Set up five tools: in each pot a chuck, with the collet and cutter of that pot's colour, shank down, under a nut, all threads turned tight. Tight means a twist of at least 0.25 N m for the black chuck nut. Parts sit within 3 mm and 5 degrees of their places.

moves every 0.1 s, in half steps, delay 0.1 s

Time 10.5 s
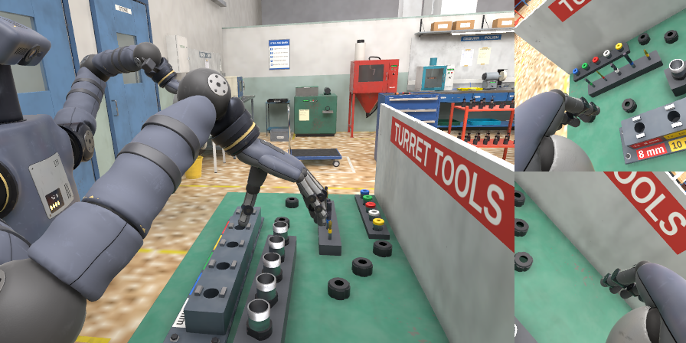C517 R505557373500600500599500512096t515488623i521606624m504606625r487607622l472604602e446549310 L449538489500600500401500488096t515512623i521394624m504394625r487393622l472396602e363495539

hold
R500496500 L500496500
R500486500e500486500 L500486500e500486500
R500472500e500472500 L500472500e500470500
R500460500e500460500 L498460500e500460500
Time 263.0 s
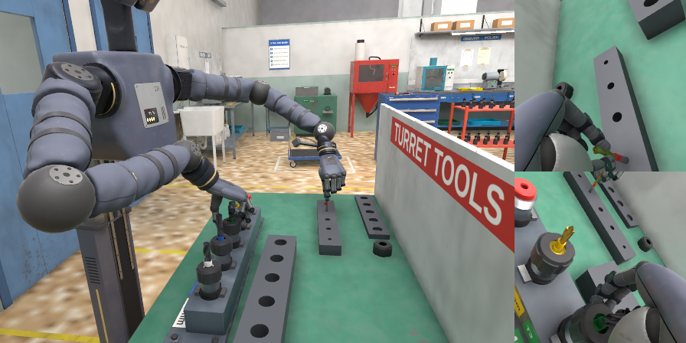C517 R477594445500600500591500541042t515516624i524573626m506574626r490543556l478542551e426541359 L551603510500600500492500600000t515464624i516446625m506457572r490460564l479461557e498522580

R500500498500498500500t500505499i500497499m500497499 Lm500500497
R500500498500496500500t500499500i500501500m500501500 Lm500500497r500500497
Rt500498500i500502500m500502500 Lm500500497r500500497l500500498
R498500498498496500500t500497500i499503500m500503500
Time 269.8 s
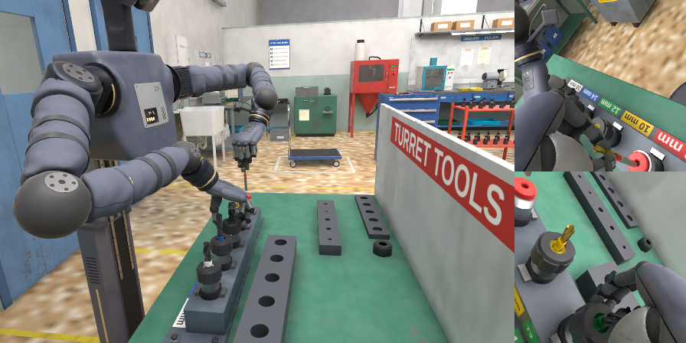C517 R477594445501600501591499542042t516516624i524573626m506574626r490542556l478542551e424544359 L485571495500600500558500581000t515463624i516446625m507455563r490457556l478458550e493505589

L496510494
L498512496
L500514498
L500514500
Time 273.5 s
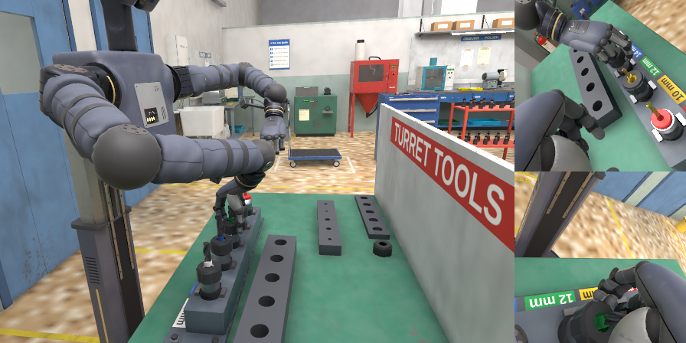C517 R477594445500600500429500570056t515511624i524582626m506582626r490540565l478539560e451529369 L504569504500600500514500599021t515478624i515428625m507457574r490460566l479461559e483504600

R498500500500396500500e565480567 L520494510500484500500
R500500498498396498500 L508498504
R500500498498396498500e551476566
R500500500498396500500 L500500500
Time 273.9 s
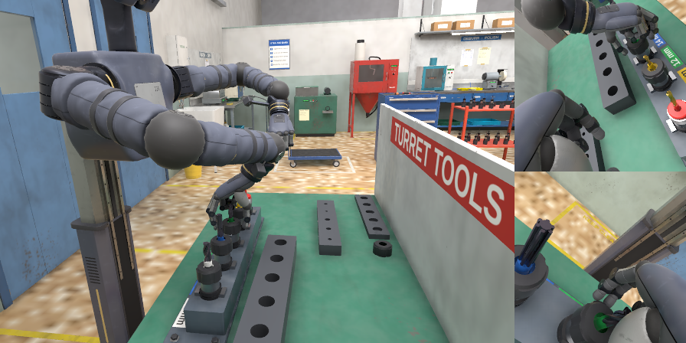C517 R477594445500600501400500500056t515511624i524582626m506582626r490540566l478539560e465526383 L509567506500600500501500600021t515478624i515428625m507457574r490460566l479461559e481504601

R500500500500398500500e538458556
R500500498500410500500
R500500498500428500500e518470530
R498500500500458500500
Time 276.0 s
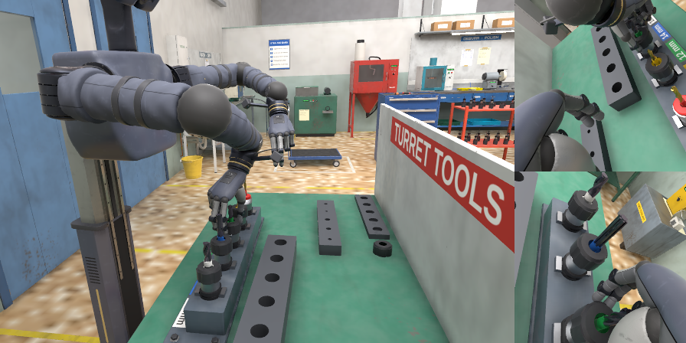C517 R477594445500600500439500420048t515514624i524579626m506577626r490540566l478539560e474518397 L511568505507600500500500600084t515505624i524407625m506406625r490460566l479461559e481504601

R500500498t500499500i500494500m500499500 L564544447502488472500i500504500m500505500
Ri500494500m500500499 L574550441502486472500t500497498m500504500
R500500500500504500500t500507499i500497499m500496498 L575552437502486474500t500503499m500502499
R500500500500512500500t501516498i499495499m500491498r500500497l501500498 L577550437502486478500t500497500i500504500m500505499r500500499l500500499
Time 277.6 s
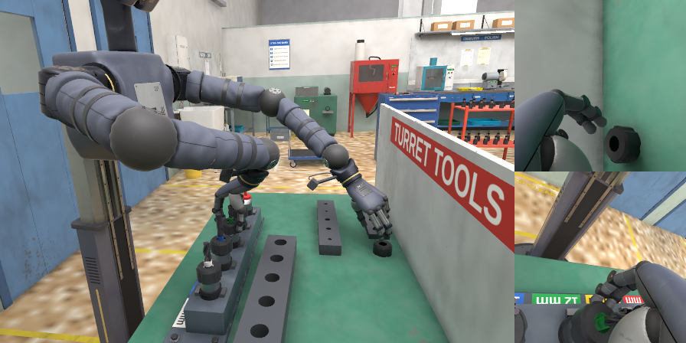C517 R477594445500600500431500572042t515517624i524574626m506575625r490541557l478540553e453524369 L574609457534593515461499592062t515492625i524415625m506414625r490460566l479461560e508529531

R504500498500600500500 L520510490
R502502498500592498500r500501499e444480460
R502502498498586498500 L502502500
R502500498498578498500e460500478
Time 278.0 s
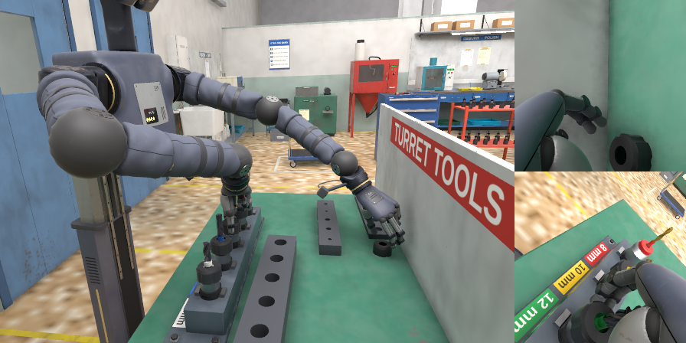C517 R477594445499600500497500600042t516517624i525574626m506575625r490542557l478541551e439521359 L579611454534593515459500591062t515492625i524415625m506414625r490460566l479461560e506533523

R502500498500574498500e448540480
R500502498500578498500e438580491
R500502498500586500500e440598505
R502500496500586500500
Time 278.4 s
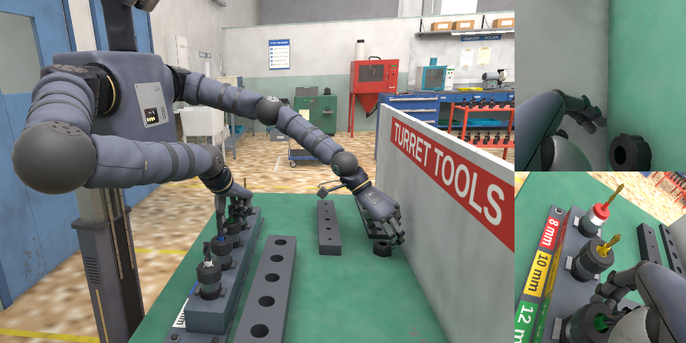C517 R477595445499600500552500585042t516517624i525574626m506574625r490542556l478541551e429529355 L579612454534593515459500591062t515492625i524415625m506414625r490460566l479461560e506533523

R502500496498578498500
R502500498498558498500
R502500498500530500500
R502500498500510500500
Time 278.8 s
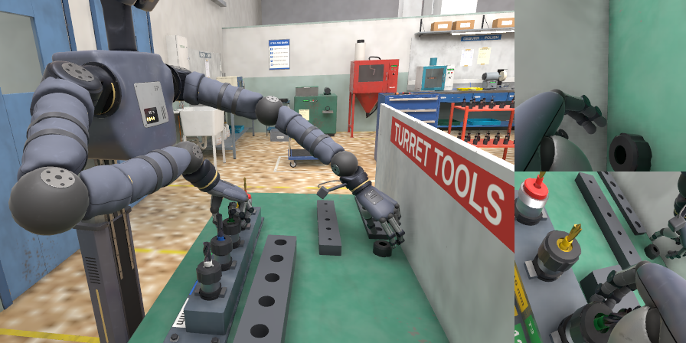C517 R477594445500600500589500545042t516516624i525574626m506574625r490542556l478541551e424543359 L579612454534593515459500591062t515492625i524415625m506414625r490460566l479461560e506533523

hold
hold
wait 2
L502500500
hold
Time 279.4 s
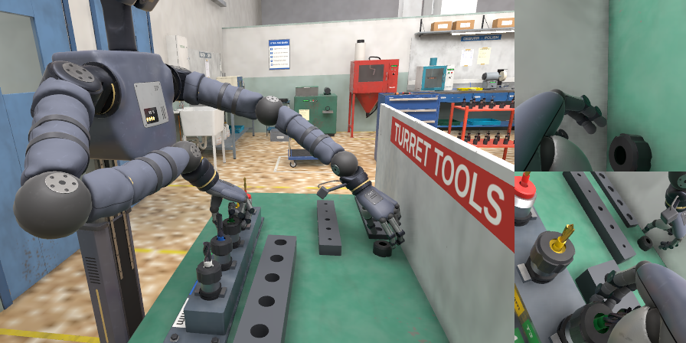C517 R477594445500600500591500541042t517516624i525574626m506574625r490542556l478541551e424544359 L579612454534593515459500591062t515492625i524415625m506414625r490460566l479461560e506533523

L502500498
hold
hold
R500500500500496500500t499518497i498491498m500490497r500501500 L500512500t500498500i500503500m500502500
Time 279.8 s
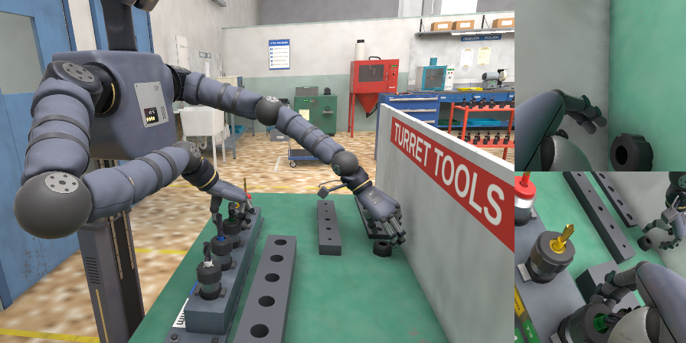C517 R477594445500600500591500541042t517516624i525574626m506574625r490542556l478541551e424544359 L579611454534593515459500591062t515492625i524415625m506414625r490460566l479461560e506533522

Rt500507499i499496499m500496499 L500524500t500496500i500505500m500505500
R500500498500496500500t500499500i500501500m500501500r500499500 L500530500t500496500i500505500
R500500498500496500500t500498500i500502500m500502500r500499500 L502530500t500496500i500505500m500505500
R500500500500490500500t499497500i500503500m500503500 L500526500t500496500i500505500m500505500
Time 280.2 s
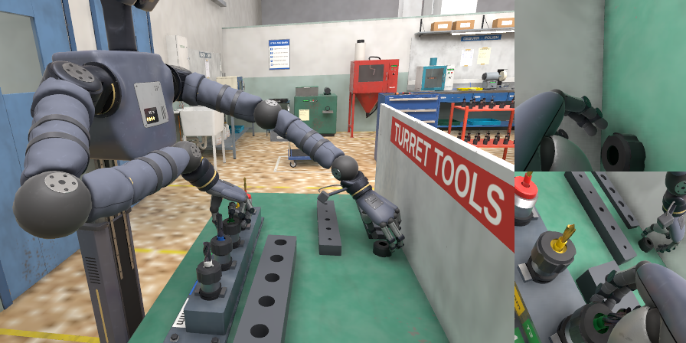C517 R477594445500600500591500542044t517515624i524574626m507575626r490543556l478541551e424544359 L579616454534593515459500591055t515489625i524419625m506418625r490460566l479461560e504536521

R500500500500480500500t499497500i500504500m500504500 L500518498t500501500i500505500m500505500
R500500500500462500500t499495500i500507500m500506500r500500503l500500502 Li500505500m500505500
R498502502500446502500t499498500r500499503l500499503 L500502500i500505500m500505500
R498500502500432502500t499500500i499503500r500499507l501498506 Li500505500m500505500
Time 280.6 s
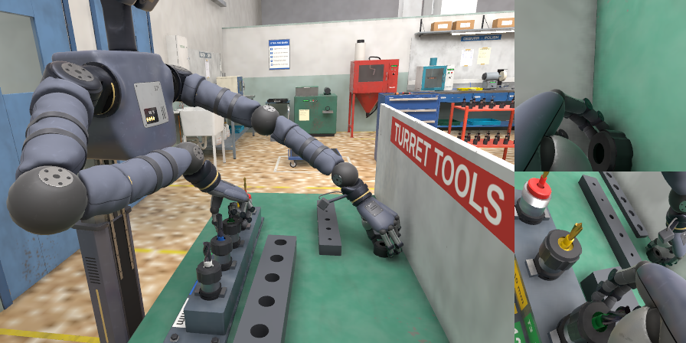C517 R477595445500600500583500556053t517511624i524579626m507579626r490542557l478541551e424541357 L579620454534593515459500591049t515488625i524425625m506424625r490460566l479461560e502540518

R498500502500424500500l500499504e528444490 Li500499500m500505500
R500498500500422500500t499501500l500500502 Lm500505500
R502498500502422500500r500500502l500500502 Lt500498500i500501500m501500500
R502498502502420500500r500500502 Lt500491499i500506499m500502499r500500499l500500499
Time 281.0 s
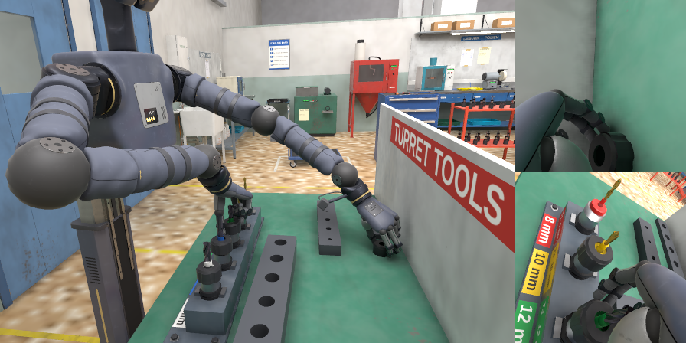C517 R477595445500600499543501590056t516511624i524582626m507582626r490541563l478540556e429530356 L579620454534593515459500591047t515490625i524426625m506429625r490460566l479461560e502540518

R498500502500412500500 L500496500t501483498i499509499m500506498r500500497l500500497
R498500502500404500500r500500502l501500502 L500492500t501478497i499510498m499510497l501500497
R498498502502398500500 L492490502i499510498r500500497
R498498502500396500500 L482494506t501478496i499513497m499511496r500500497l501499497
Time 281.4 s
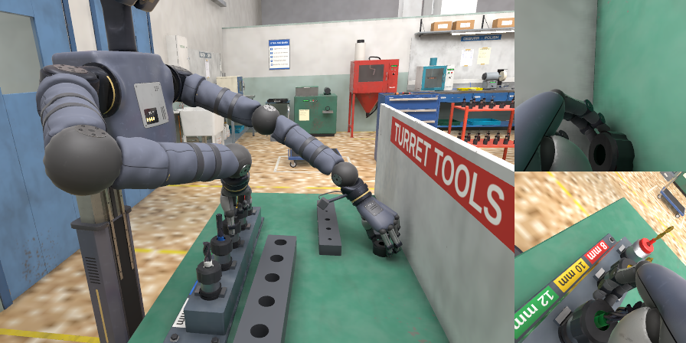C517 R477595445500600499480501598056t515511624i523582626m507582626r490541565l478539558e439528361 L579619454534593515459500591043t515487624i524428625m506430625r490460564l479461558e503539518

R498500502500396500500e575500559 L468498510r500500497e518470536
R498500500500396500500 L456498512m500511497r500500497
R498500500498396500500 L462498512r500500497l500500498
R498500500498398500500e567482569 L472498508
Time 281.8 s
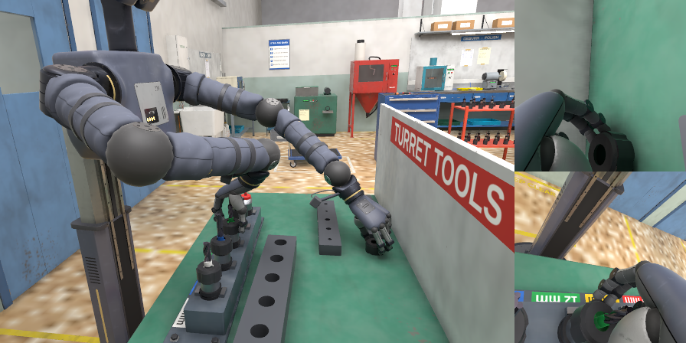C517 R477595445500600501418500557056t515511624i523582626m507582626r490541566l479539559e454529372 L573618455535593515459500591042t515486624i524429625m506430625r490460561l479460555e506534526

R500500498498398500500 L486502504r500499497l500500498
R500500498498398500500e549478562 L494506502
R500500500500398500500 L498506500
R500500500500398500500e540458558 Lr499499499l500499499
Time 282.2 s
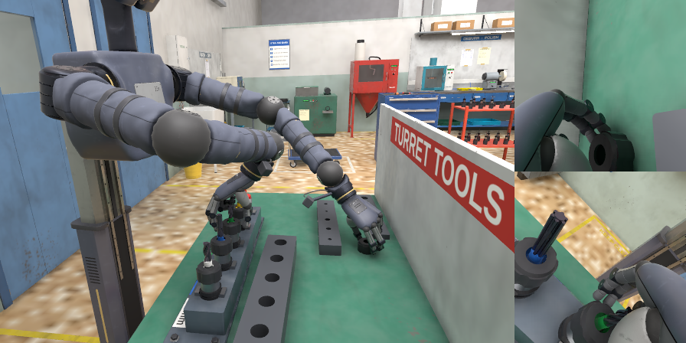C517 R477595445500600500401500484056t515511624i523582626m507582626r490541566l479539559e467526386 L570619457534593515459500591042t515487624i524429625m506430625r490459558l479460552e507534530

R498500500500410500500
R500500500500430498500e520470534
R498500500500458500500 Lr500499499l500499499
hold
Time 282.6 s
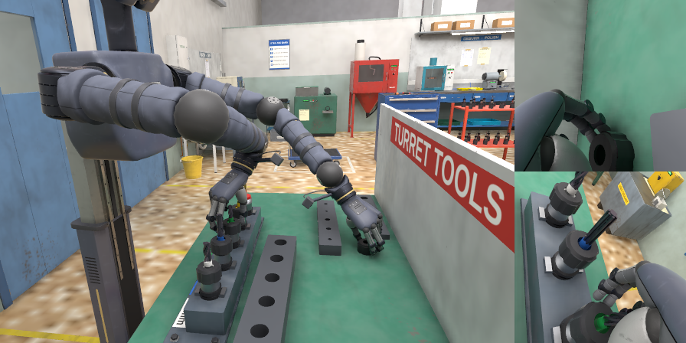C517 R477595445500600500431500427056t515511624i523582626m507582626r490541566l479539559e473519396 L569619457534593515459500591042t515487624i524429625m506430625r490458557l478459552e507534529

R500500498500498500500
hold
hold
hold
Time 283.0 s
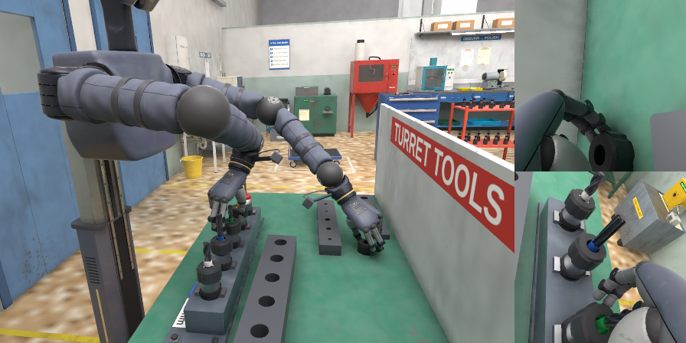C517 R477594444500600500437500422056t515511624i523582626m507582626r490541566l479539559e473518397 L569619457534593515459500591042t515487624i524429625m506430625r490458556l478458551e507534529

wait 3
R498500500500502500500t500505500i500495500m500495500 L498498502t501487499i499507499m500506498
L498496502t500498500i500501500m500501500
R500500502500502500500t500505500i500495500m500495500 Lt500501500i500499500m500499500
Rt500499500i500495500m500494500 L500496500t500502500i500497500m500497500
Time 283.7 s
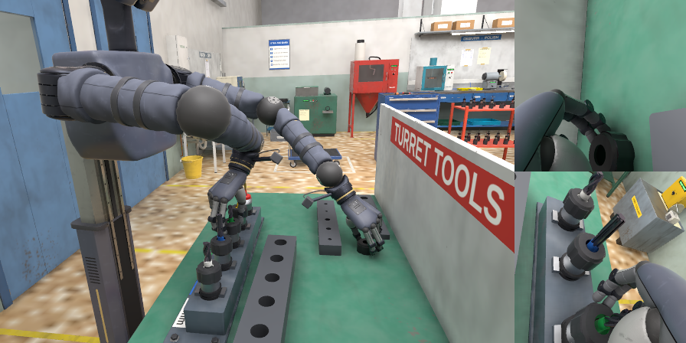C517 R477595444500600500436500423050t515514624i523579626m507579626r490541566l479539559e473518396 L569619457534593515459500591044t515488624i524428626m506430626r490458556l478458551e507534530

Ri500495500m500494500 L500494500t500503500i500496500m500496500
Ri500494500m500499500 L500492500500498502500t500505500i500492500m500492500r500501502l500501501
R500500500500506500500t500506500i500498500m500497499r500500499 L500490500496494510500t500509500i500487500m500485500r500503503
R500500502500516500500t501514499i500495499m499494498r500500497l500500498 L504486500492492518500t500505500r500501506l501502505
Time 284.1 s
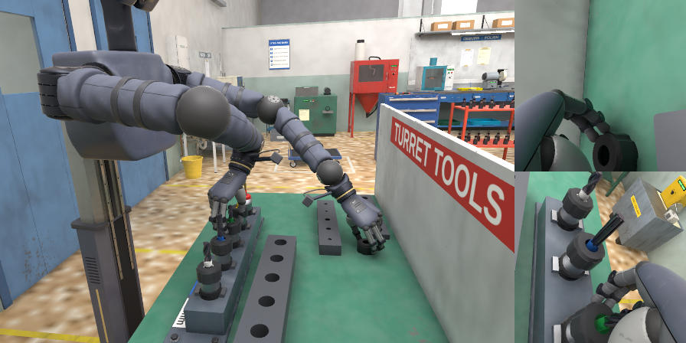C517 R477595444500600500436500423047t515513624i524574626m507575626r490541566l479539559e473518396 L569618457534593515458500591052t515491624i524423626m506425626r490458556l478458551e507533530

R500500502500534500500t501521497i499491498m499491497 L506482502488490522500t500501500r500501504l501501503
R500500500500554500500t501520496i499490498m499490497r500500497l500500497 L506482502488488522500t500497500i499498500r500500503l501501506
R498500500500576500500t501521496i498488498m500487497r500500497e482512466 L504484504488488522500r500500502
R498500502500594500500l501501498 L502484502486488522500r500500502l500501504
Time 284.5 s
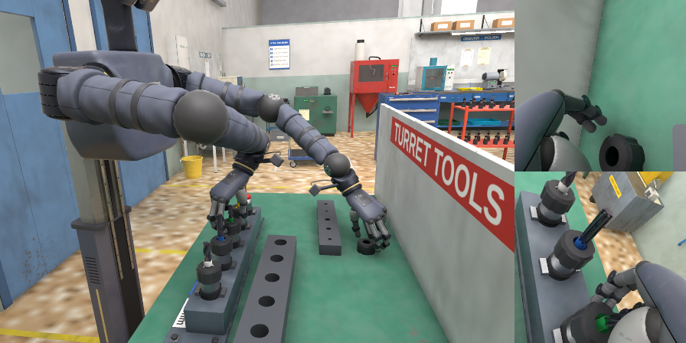C517 R477595445500600500419500441043t515516625i524574626m506575625r491541563l479540557e472520394 L570615457519598510452500588068t515495624i524413626m506413626r490460562l479460556e507532530

R500500502500602500500t502521496i499488497r499500497l501501498 L504484504486488522500r500500502
R500500502500604500500l500501498e457512438 L504486504486490520500r500500502
R502500502500602500500t502519497i499489498m499489497r500500497l500500498 L502492502492494512500r500500502
R502500500500602498500t502521496i498489498m499488496l500500498e443506432
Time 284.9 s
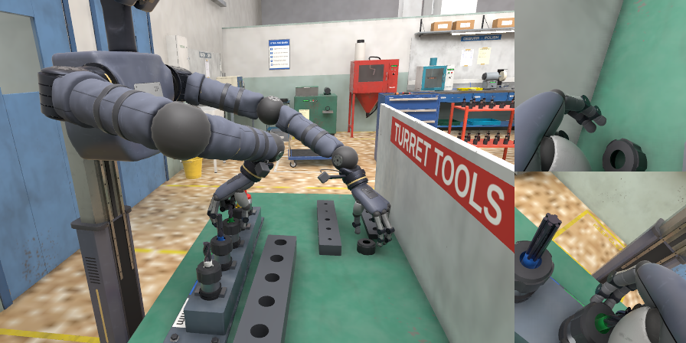C517 R477595445500600500401500510042t515516624i524573625m507574626r490541560l479541555e465523383 L570612457502600501445500583067t515494624i523413626m506413626r490460564l478461559e507534532

R502500500500604498500r500501497l500501498 L500500500
R502500500502604498500l500501498e431496433
R504500500502602498500
R504500500500600498500
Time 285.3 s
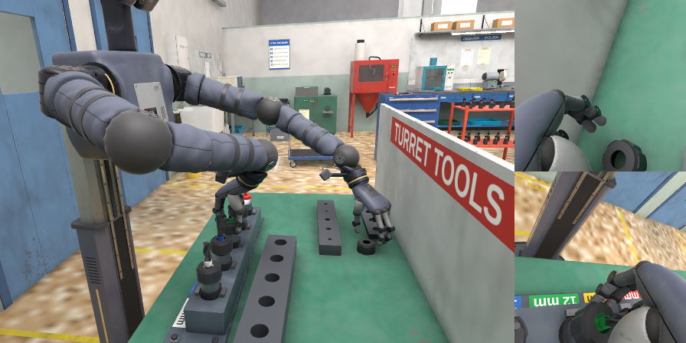C517 R476595445499600500436500577042t515516625i524574626m506574626r490541557l478541552e452524368 L570611457500600500444500583067t515494624i523413626m506413626r490460566l478461559e507534531

R504500498500594500500r500501499
R504500498500588498500e450478464
R502502498498582498500
R502502498500578498500e452518478
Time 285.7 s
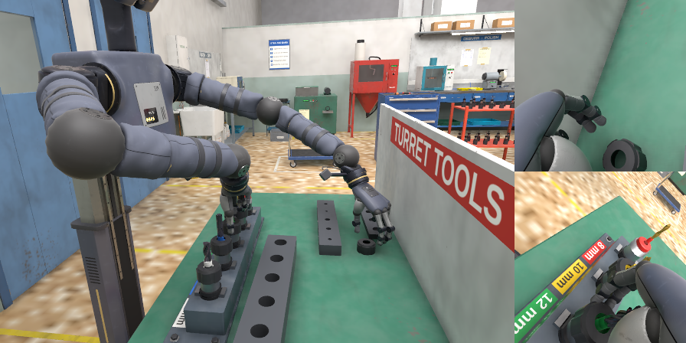C517 R477595445499600500501500600042t515516625i524574626m506574625r490542556l478541551e439522359 L570611457501600500444500583067t515494624i523413626m506413626r490460566l478461559e507534531

R502502498500576498500e440562485
R502500498498582498500e436590495
R502502496498588500500e448592508
R504500496500586500500
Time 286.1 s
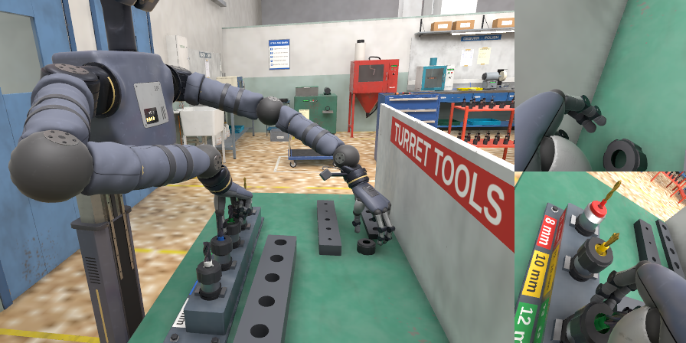C517 R477595445499600500556500583042t516516625i524574626m506574625r490542556l478541551e428532356 L570611457501600500444500583067t515494624i523413626m506413626r490460566l478461559e507534531

R504500496500574498500
R502500496500550498500
R502500498500522498500 L500500498500500502500
R502500498498506500500
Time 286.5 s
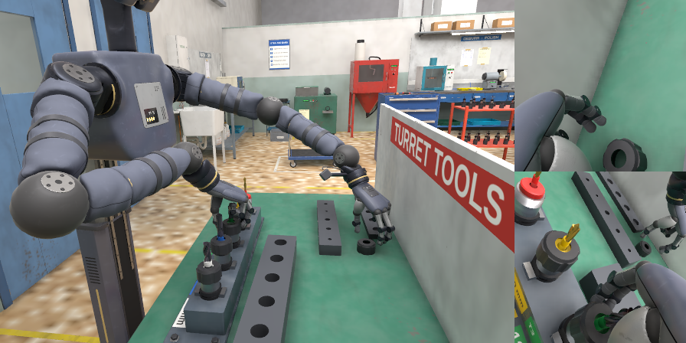C517 R477595445500600501590500544043t516516625i524574626m506574625r490542556l478541551e423544359 L570611457501600500444500583067t515494624i523413626m506413626r490460566l478461559e507534532

hold
Rt499521496m500489497r499501500
hold
hold
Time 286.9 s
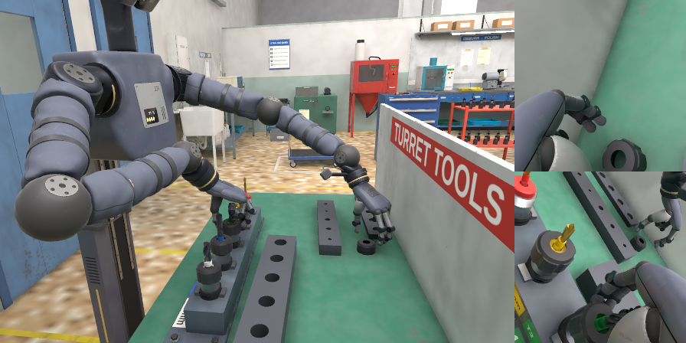C517 R477595445500600500591500541043t516516625i524574626m507574625r489543556l478541551e424545360 L570611457500600500444500583067t515494624i523413626m506413626r490460566l478461559e507534531

hold
L502502498
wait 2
R500500500500500500500
hold
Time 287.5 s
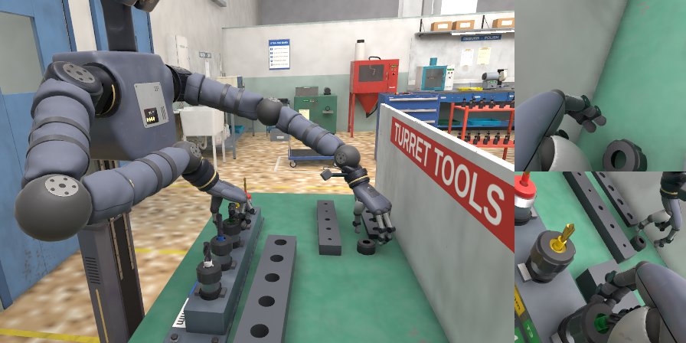C517 R477595445500600500591500541043t516516625i524574626m507574625r489543556l478541551e424545360 L570612457500600500444500583067t515494624i523413626m506413626r490460566l478461559e507534531

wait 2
Rt498521496
Rt499512498i499493499m500494499
R500500498500494500500t500501500i500499500m500499500
Rt500499500i500501500m500501500
R500502498500494500500t500498500i500503500m500503500
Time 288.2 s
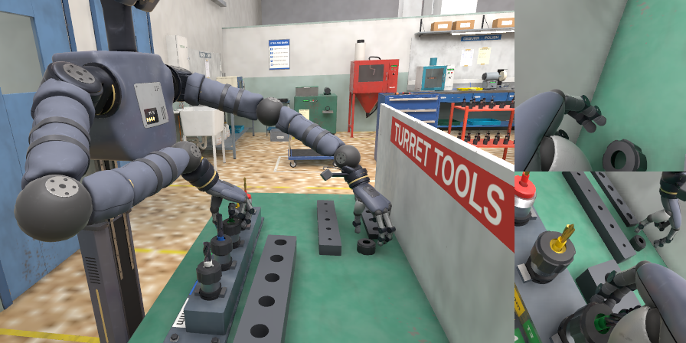C517 R477595445500600500591500541044t516515625i524574626m507575626r489543556l478541551e424545360 L570612457500600500444500583067t515494624i523413626m506413626r490460566l478461559e507534531

R500502500500492500500t499497500i500504500m500504500
R500500500500488500500t499494500i500508500m500507500r500499502l500499501
R500498502500476500500t499496500i500506500
R498500502500456500500t499499500r500498506l501498505
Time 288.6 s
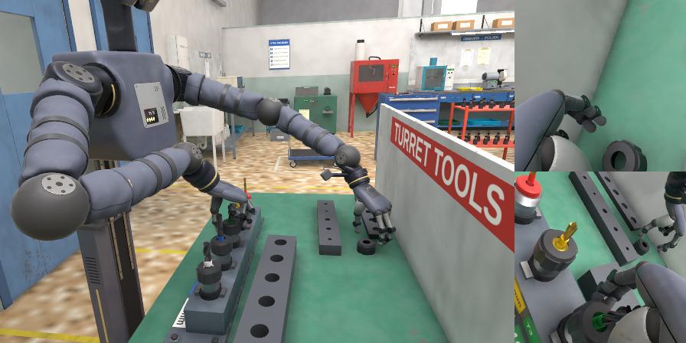C517 R477595445500600500589500546053t516512625i524579626m507579626r489542557l478541552e423544359 L570612457500600500444500583067t515494624i523413626m506413626r490460566l478461559e507534531

R498500502500440500500r500499504l500500504
R498500500500428502500t500502500l501499503
R500500500500422500500r500500502l500500502e534442492
R502498500502420500500
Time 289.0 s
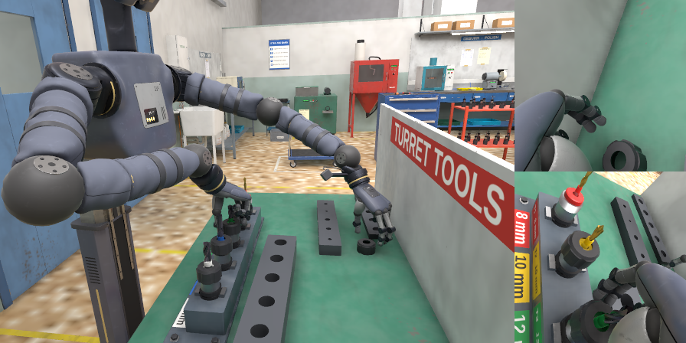C517 R477595445499600500563501578057t515510625i524583626m507583626r490541562l478540556e425536356 L570612457500600500444500583067t515494624i523413626m506413626r490460566l478461559e507534531

R502498502500418500500i500499500r500500502l500500502
R500498502500414500500r500500502
R498500502500406500500r500500502l501500502
R498500500502400500500r500500502
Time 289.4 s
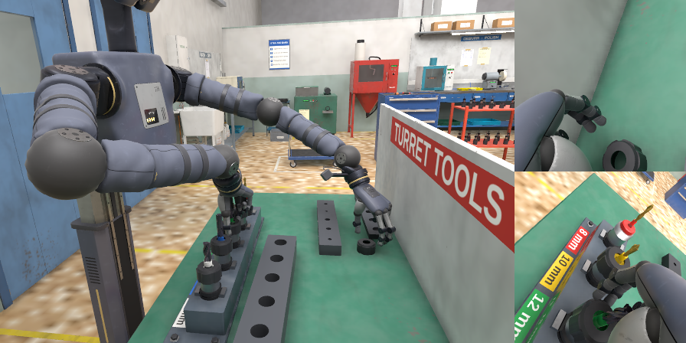C517 R477595445500600499507501600056t515511625i524582626m507583626r490541564l478539558e434529358 L570612457500600500444500583067t515494624i523413626m506413626r490460566l478461559e507534531

R498498500502398502500
R498498502500398502500
R498500502500398500500e575496561
R498500500500398500500
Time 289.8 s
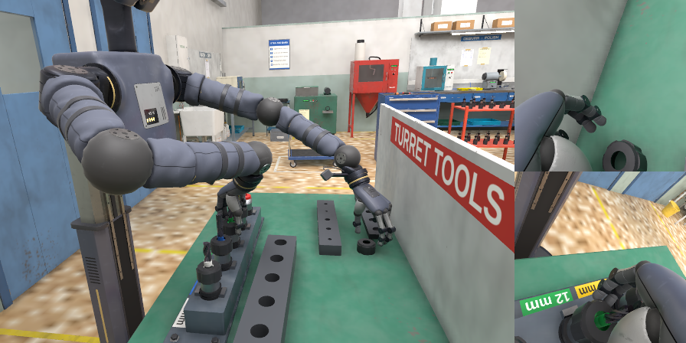C517 R477595445500600500438500578056t515511625i524582626m507583626r490541566l479539559e448531367 L570612457500600500444500583067t515494624i523413626m506413626r490460566l478461559e507534531

R500500500498398500500
R498502500498398500500e561480565
R500500498500400498500
R500500498500400498500e544478558
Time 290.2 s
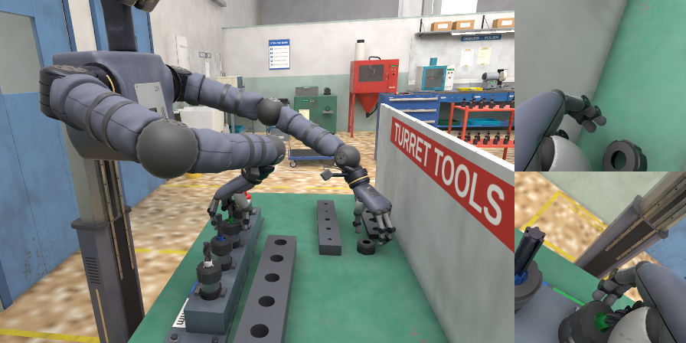C517 R477595445500600500401500514056t515511625i524582626m507583626r490541566l479539559e462528381 L570612457500600500444500583067t515494624i523413626m506413626r490460566l478461559e506534531

R500500500500398500500e545466562
R500500500498406500500e538456554
R500500500498424500500
R500500500500448500500
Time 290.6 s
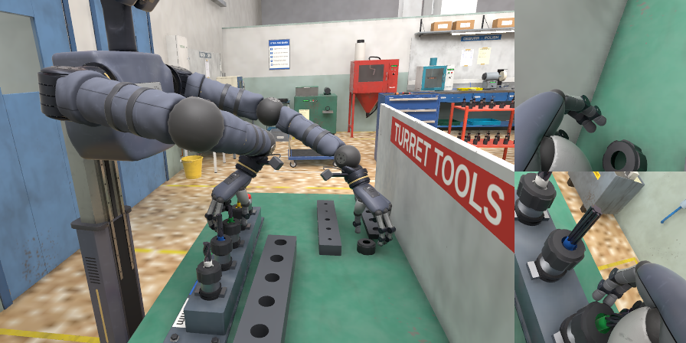C517 R477595444500600500417500444056t515511625i524582626m507583626r490541566l479539559e471521393 L570612457500600500444500583067t515494624i523413626m506413626r490460566l478461559e507534531

R500500500500474500500
hold
hold
hold
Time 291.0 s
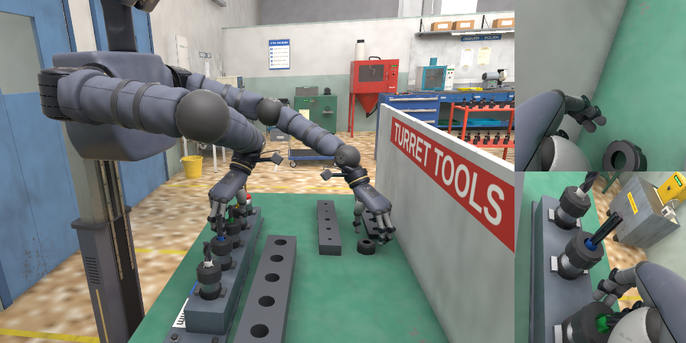C517 R477595444500600500433500425056t515511625i524582626m507583626r490541566l479539559e473520396 L570612457500600500444500583067t515494624i523413626m506413626r490460566l478461559e507534531

R498498500500502500500t500504500i500495500m500494500
R498498500500504500500
R500500500t500504500i500495500m500494500
Rt500504500i500494500m500494500
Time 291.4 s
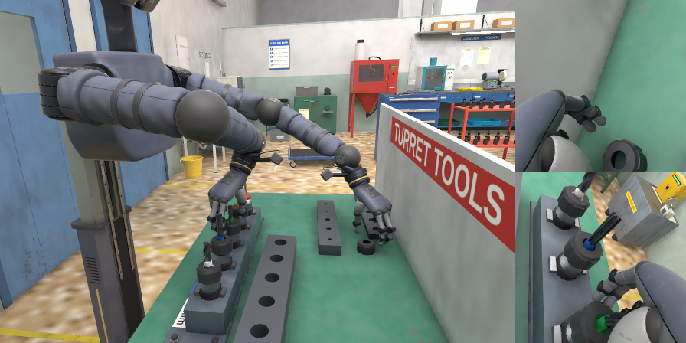C517 R477595445500600500432500426050t515514625i524578626m507578626r490541566l479539559e473520396 L570612457500600500444500583067t515494624i523413626m506413626r490460566l478461559e507534531

Rt500499500i500493500m500494500
Ri500493499m500499499
R500500500500506500500t500507499i499496499m499496498
R500500502500516500500t501517497i499494498m499493497r500500497l500500497
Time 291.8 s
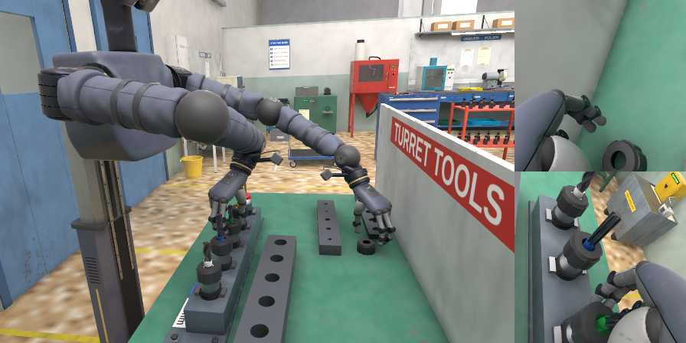C517 R477595444500600500432500427046t515513625i524574626m507575626r490541566l479539559e473520396 L570612457500600500444500583067t515494624i523413626m506413626r490460566l478461559e507534531

R500500502500534500500t501524495i498491498m499490497l501500497
R500500502500554500500t502521496r500500497e488504476
R500500500500576500500t501521496i498489498m500489497r500500497l501501498
R498500502500592498500l501500498
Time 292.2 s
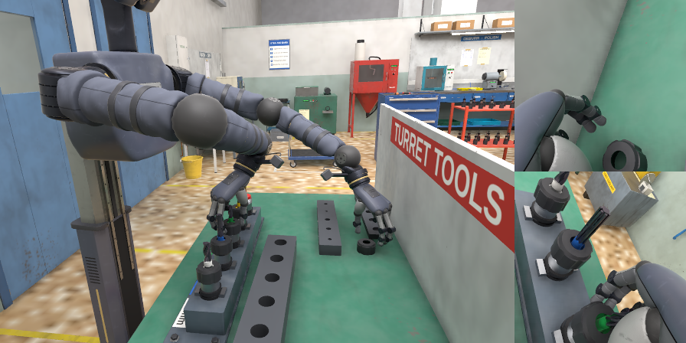C517 R477595444500600500416499446042t515517624i524574625m506575625r490541563l479539557e471521393 L570612457500600500444500583067t515494624i523413626m506413626r490460566l478461559e507534531

R500498502502600498500r500500497l500500498e464516444
R500500502502602500500r500501497l500500498
R502500502500602500500e449506434
R502500502500600500500r500501497l500501498
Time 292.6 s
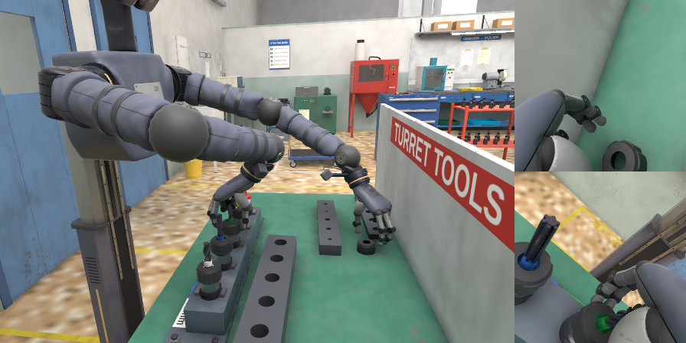C517 R477595445500600500401500514042t515517624i524574625m506575625r490541560l479540554e464525382 L570612457500600500444500583067t515494624i523413626m506413626r490460566l478461559e507534531

R502500502500600498500e437500433
R504500500500602498500
R504500500500602498500r500501499l500501498
R504500500500600498500e432488447
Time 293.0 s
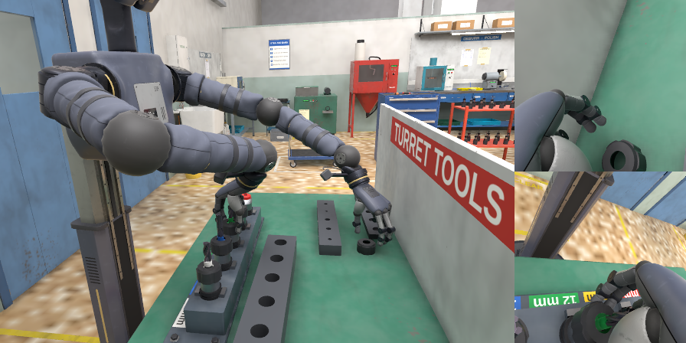C517 R476595445499600499438500578042t515517624i524574625m506575625r490542557l478541552e451525368 L570612457500600500444500583067t515494624i523413626m506413626r490460566l478461559e507535531

R504500500500592498500
R504500498500586498500
R502500498500580498500e452502474
R502500498500576498500e448530480
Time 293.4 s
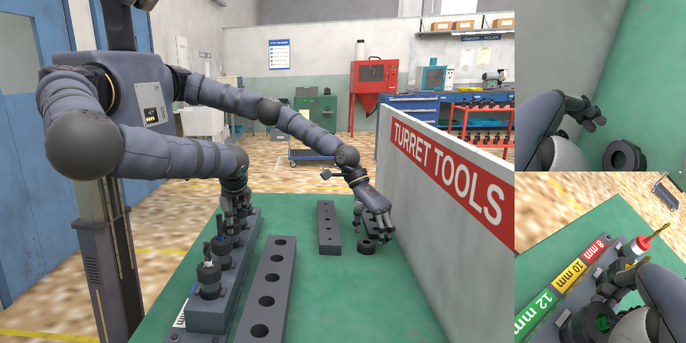C517 R477595445499600500502500600042t515517624i524574625m506575625r490543556l478542551e438523358 L570611457500600500444500583067t515494624i523413626m506413626r490460566l478461559e506534531

R502502498500576500500e442560488
R502502498498582500500e438588501
R502502498498590500500e444600514
R504500496498588498500
